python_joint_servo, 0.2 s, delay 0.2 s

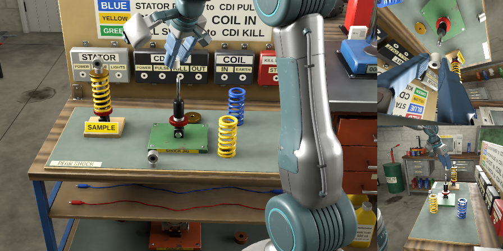R joints -10 12 96 8 48 -18, 613 130 266, 38 17 -91, -41 91 0, 24. Torso joints 56. Base. Camera -538 370 777, 83 -21 -52, -24 -97 0
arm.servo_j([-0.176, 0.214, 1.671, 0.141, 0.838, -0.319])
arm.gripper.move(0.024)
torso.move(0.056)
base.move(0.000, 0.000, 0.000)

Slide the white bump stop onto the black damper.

arm.servo_j([-0.174, 0.194, 1.691, 0.124, 0.840, -0.270])
arm.gripper.move(0.000)
